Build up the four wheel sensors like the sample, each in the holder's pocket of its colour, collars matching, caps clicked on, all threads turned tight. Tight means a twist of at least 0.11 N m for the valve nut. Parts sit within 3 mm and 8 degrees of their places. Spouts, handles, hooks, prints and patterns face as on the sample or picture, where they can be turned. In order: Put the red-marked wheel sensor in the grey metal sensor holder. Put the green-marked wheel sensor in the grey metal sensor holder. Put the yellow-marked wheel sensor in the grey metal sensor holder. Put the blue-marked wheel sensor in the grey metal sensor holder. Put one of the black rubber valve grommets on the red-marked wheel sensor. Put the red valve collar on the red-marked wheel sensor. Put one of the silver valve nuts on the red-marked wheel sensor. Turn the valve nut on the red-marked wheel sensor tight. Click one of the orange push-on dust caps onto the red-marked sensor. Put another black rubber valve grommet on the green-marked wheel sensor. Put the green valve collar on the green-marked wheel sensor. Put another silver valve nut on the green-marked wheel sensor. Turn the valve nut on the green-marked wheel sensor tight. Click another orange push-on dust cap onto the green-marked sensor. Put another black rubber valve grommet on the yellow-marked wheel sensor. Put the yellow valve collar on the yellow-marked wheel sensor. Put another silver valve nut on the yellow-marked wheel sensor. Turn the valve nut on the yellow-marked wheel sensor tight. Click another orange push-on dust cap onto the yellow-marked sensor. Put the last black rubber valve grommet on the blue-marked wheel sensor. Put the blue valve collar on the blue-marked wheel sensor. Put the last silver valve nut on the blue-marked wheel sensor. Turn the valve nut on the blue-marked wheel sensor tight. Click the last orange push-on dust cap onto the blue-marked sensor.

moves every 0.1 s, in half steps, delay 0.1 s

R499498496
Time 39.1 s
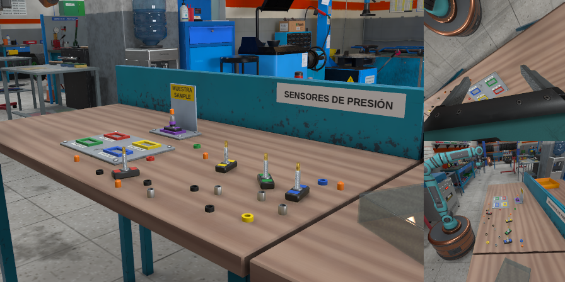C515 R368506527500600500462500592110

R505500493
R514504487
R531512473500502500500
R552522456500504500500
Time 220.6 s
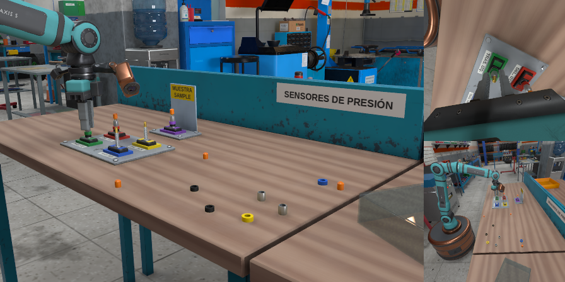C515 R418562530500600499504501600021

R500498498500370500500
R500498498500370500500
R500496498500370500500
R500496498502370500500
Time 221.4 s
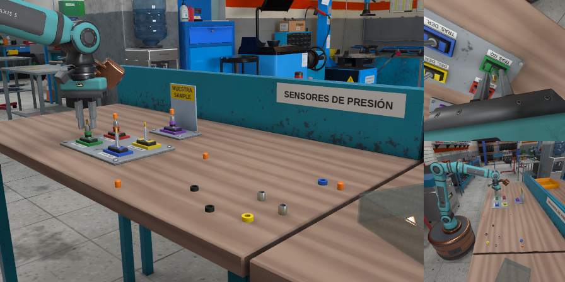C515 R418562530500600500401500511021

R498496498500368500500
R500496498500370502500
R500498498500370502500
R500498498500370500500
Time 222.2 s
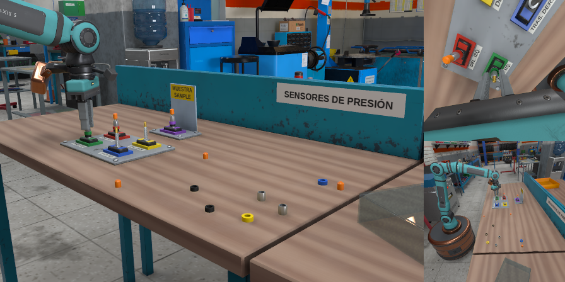C515 R418562530500600500497500400021

hold
R499498496500500500500
hold
hold
R500496498500500500479
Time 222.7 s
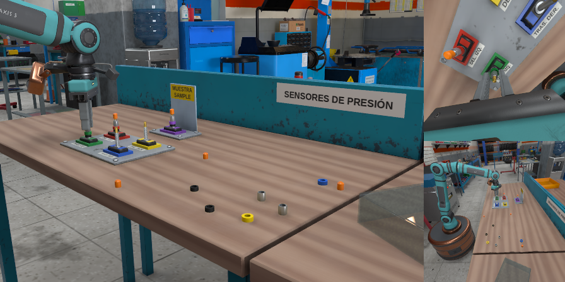C515 R418562530500600500502500400021

hold
hold
hold
R500496498500508500500
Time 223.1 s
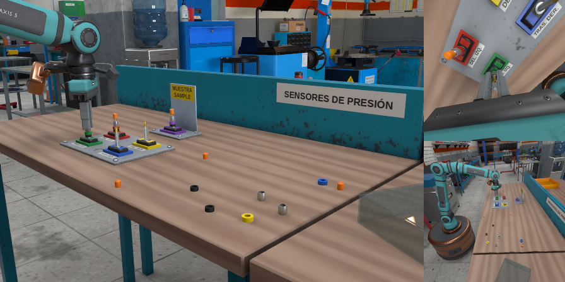C515 R418562530500600500502500400012

R500498498500546500500
R498498498500588500500
R498498498500618500500
R498498498502628500500
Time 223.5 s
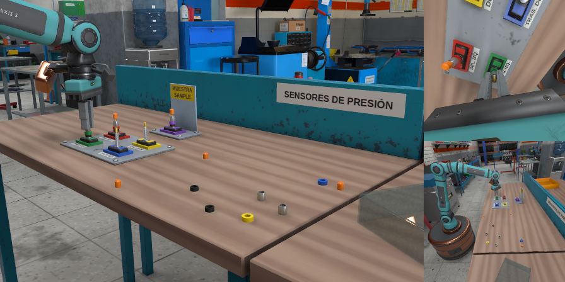C515 R418562530500600500469499405012

R499498496502630500500
R499498496500630500500
R499498496500630500500
R500498498500630498500
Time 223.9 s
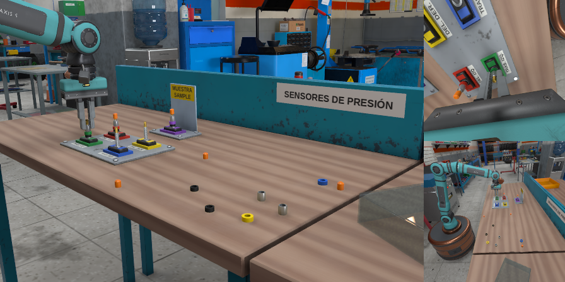C515 R418562530499600500410499456012

R500498498500630498500
R498498498500630498500
R498498498500630500500
R498498498500630500500
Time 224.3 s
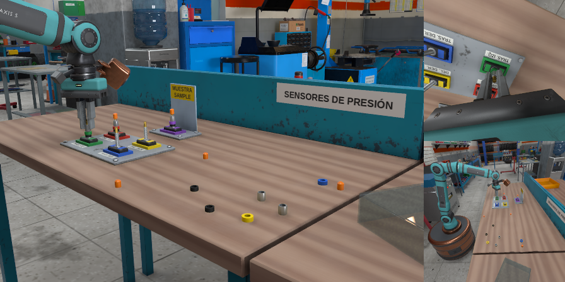C515 R418562530500600500406500534012

R500498498500630500500
R500498498500630500500
R500498498500630498500
R499498496500632500500
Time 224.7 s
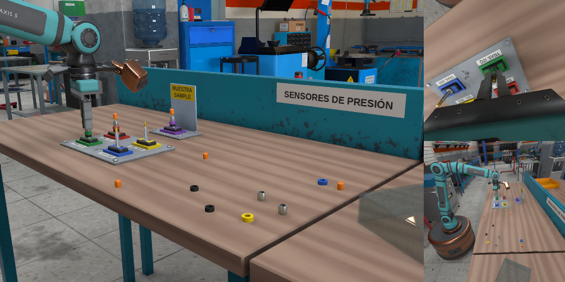C515 R418562530499600500459499591012

R500498498498632500500
R500498498498630500500
R500498498498630500500
R498498498500630500500
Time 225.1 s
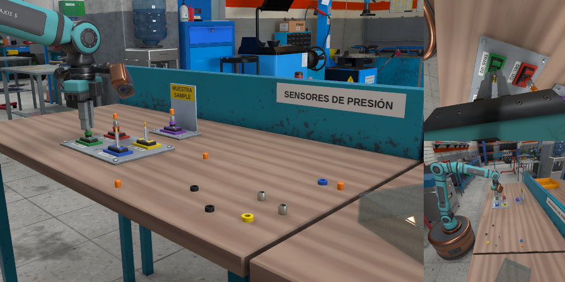C515 R418562530500600500538500593012

R498498498500630500500
R498498498500630500500
R500498498500630502500
R500498498500630502500
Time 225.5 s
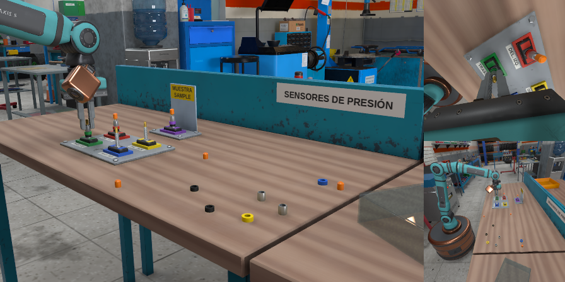C515 R418562530500600500593500537012

R499498496500630502500
R499498496500624500500
R500498498500586500500
R500498498500544500500
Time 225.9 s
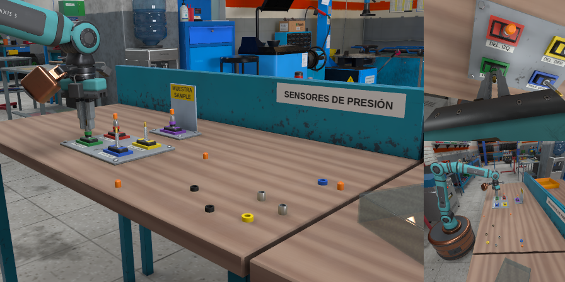C515 R418562530500600500592500461012

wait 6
R499500496
hold
hold
R500500498500500500510
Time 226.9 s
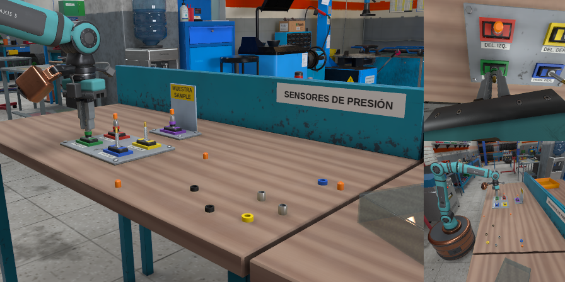C515 R418562530500600500587500451012

R500500498500500500509
hold
hold
R499496496500476500500
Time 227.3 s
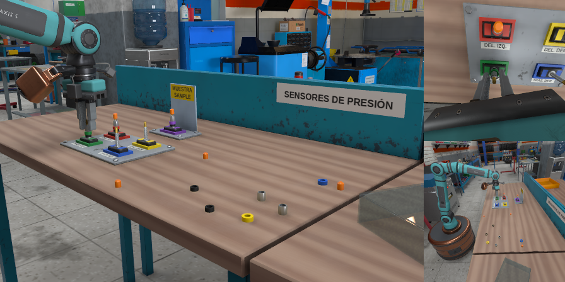C515 R418563530500600500587500451021

R500496498500432500500
R500496498500394500500
R500498498500376500500
R498498498500370500500
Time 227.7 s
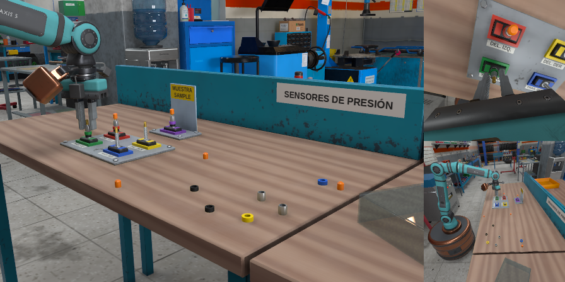C515 R418562530500600500598500482021

R497498496500370500500
R498496498502370500500
R500496498502370500500
R500496498502370498500
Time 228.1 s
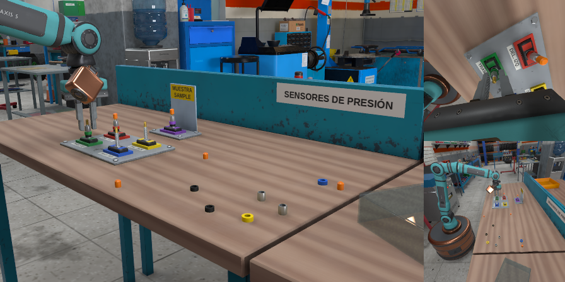C515 R418563530499600500581501558021

R499496496500368498500
R499496496500370498500
R500496498500370500500
R500498498502370500500
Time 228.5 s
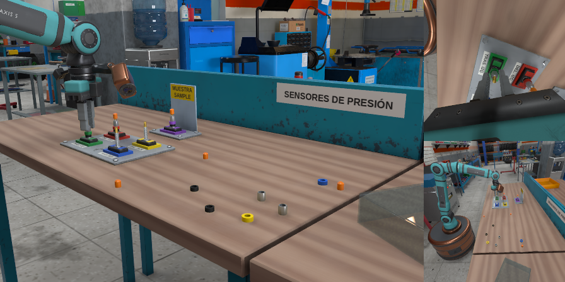C515 R418562530500600500524500597021

R498498498502370500500
R497496496502370500500
R500496498500370500500
R500496498500368500500
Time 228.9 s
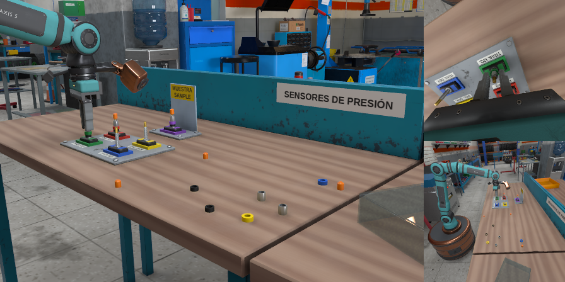C515 R418562530500600500439500579021

R500498498500368500500
R500498498502370502500
R499498496502370502500
R500496498500370502500
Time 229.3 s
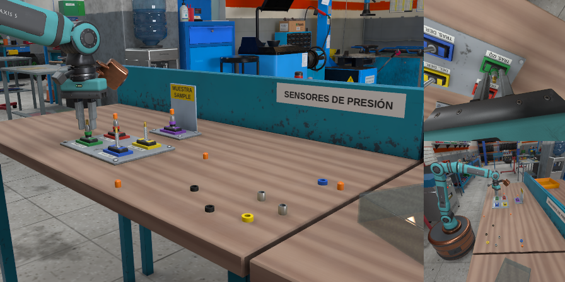C515 R418562530500600499402501520021

R500496498500370500500
R500496498500370500500
R500498498500370500500
R500498498500370500500
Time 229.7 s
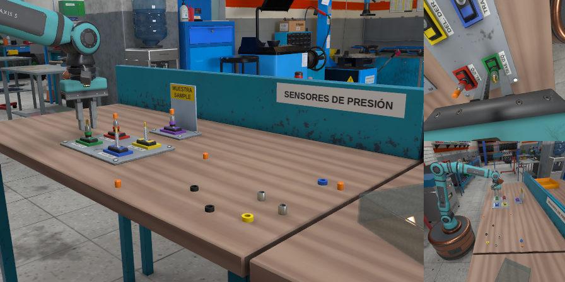C515 R418562530500600500424500436021

R498498498500370500500
R498496498500394502500
R499496496500436502500
hold
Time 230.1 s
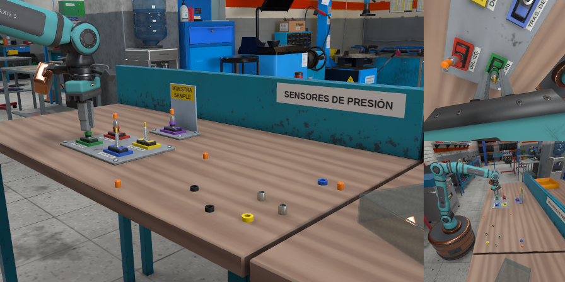C515 R418562530500600500490500400021

R500498498
hold
hold
hold
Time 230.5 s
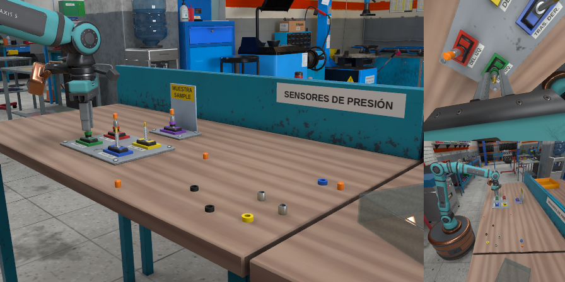C515 R418562530500600500502500400021

R499496496500500498479
hold
hold
hold
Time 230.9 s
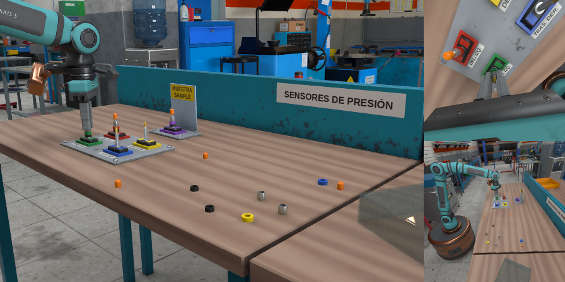C515 R418562530500600500501500400012

R500498498500508500500
R500498498500544500500
R500498498500586500500
R500498498500616500500
R500498498500626500500
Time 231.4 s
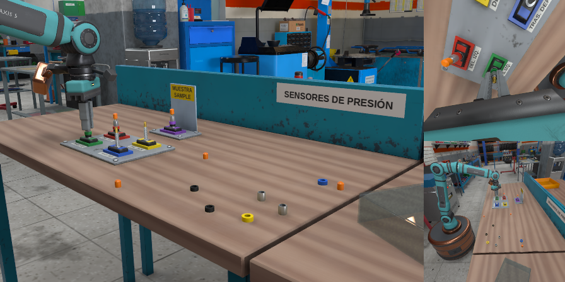C515 R418562530500600500487500401012

R500498498502630500500
R498498498502630500500
R497498496502630500500
R498498498500630500500
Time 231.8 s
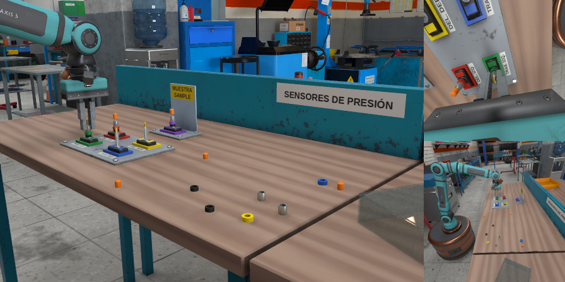C515 R418562530500600500415500447012

R500498498500630500500
R500498498500628500500
R500498498500628498500
R500498498500630498500
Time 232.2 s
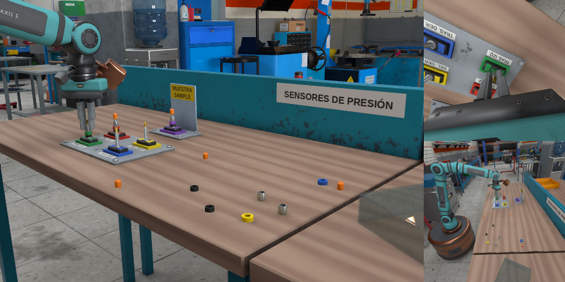C515 R418562530499600500403499523012

R500498498500630498500
R500498498500630498500
R500498498500630498500
R500498498500632498500
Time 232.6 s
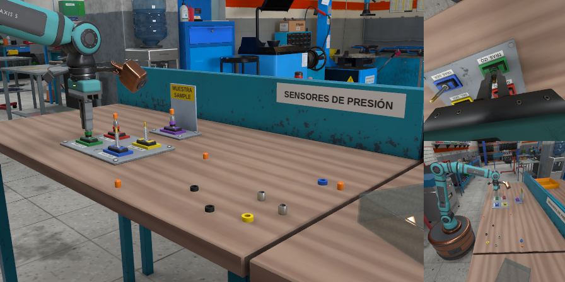C515 R418562530499600500448500585012

R500498498500632500500
R500498498500632500500
R502498498500632500500
R499500496498630500500
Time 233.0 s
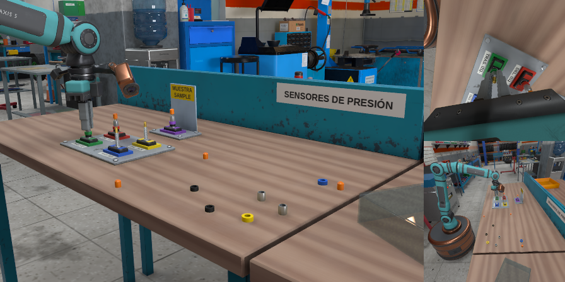C515 R418562530500600500515500599012

R499500496498622500500
R499500496498610500500
R499500496500592500500
R499500496500578500500
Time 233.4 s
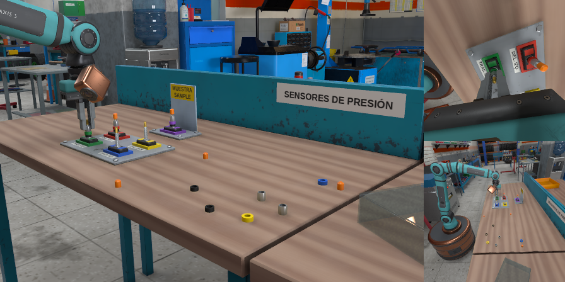C515 R418562530500600500579500562012

R499500496500564500500
R500500498500554500500
R500500498500536500500
R500500498
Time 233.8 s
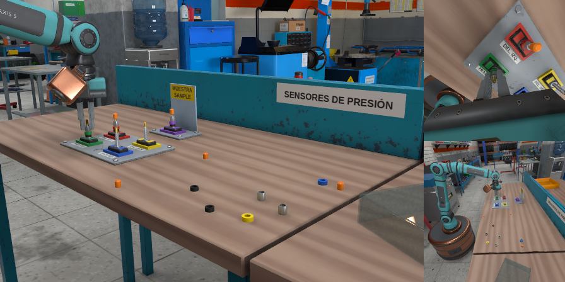C515 R418562530500600500598500519013

hold
hold
R500500498500504500514
hold
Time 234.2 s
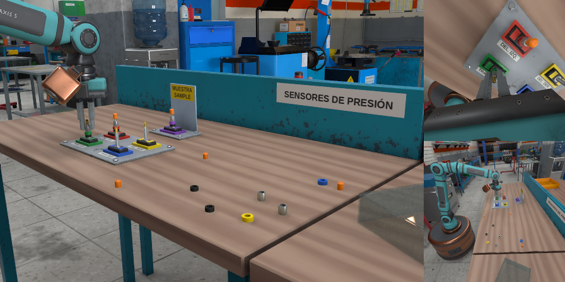C515 R418562530500600500599500512013

hold
hold
R499494496
R500484498
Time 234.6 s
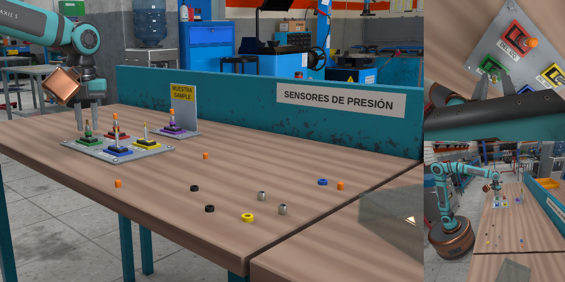C515 R418563530500600500599500510027

R500468498
R500444498
R505426495500498500500
R527426484500496500500
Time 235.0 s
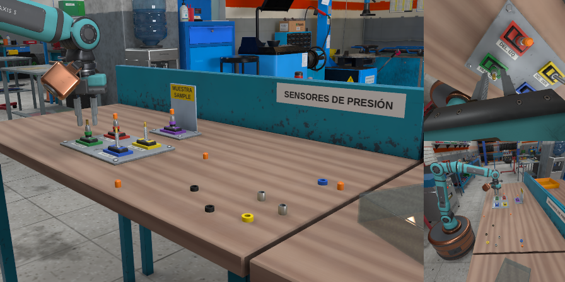C515 R418558530500600500599500510027

R555438470500494500500
R587466455500494500500
R605488447500494500500
R617508443500492500500
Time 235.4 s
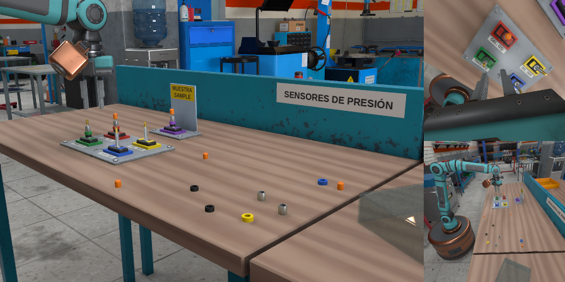C515 R425548527500600500599500513027

R620516440500492500500
R620522440500492500500
R620522440500494498500
R620524440500494498500
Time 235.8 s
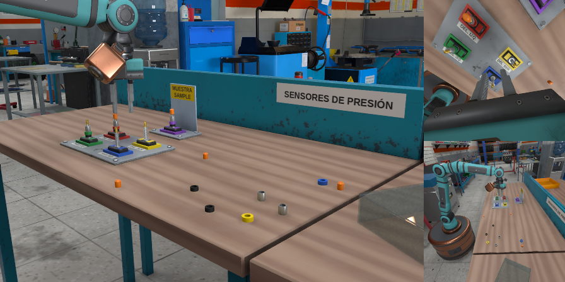C515 R445549518499600500598501518027

R620522440500494498500
R620524440500492498500
R618524441500492498500
R615524443500492498500
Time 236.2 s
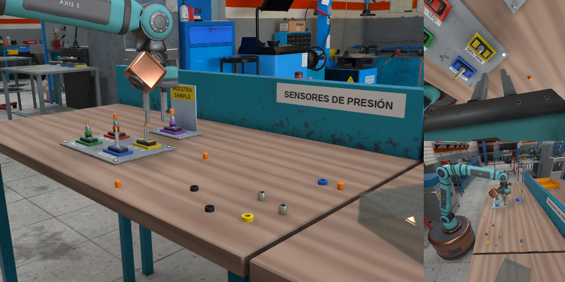C515 R470554507499600500597501522027

R607524447500494500500
R591528455500496500500
R572530464500496498500
R550528475
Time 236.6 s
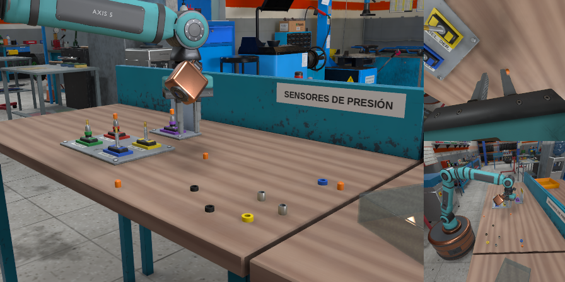C515 R489559498499600500596501526027

R531526483500498498500
R516522490
R505516495
R502510498
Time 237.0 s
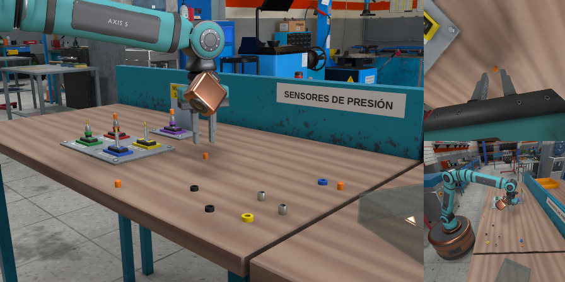C515 R496564494500600500596500528027

hold
hold
hold
hold
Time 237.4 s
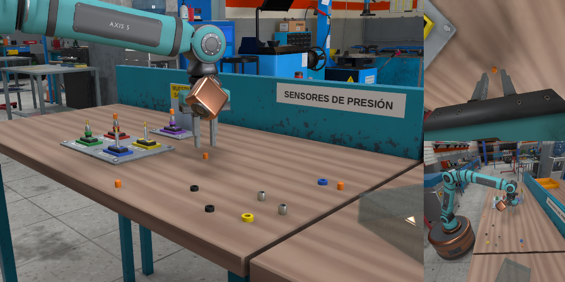C515 R497566494500600500596500528027

hold
R498498500
hold
R496496501
hold
R498496500
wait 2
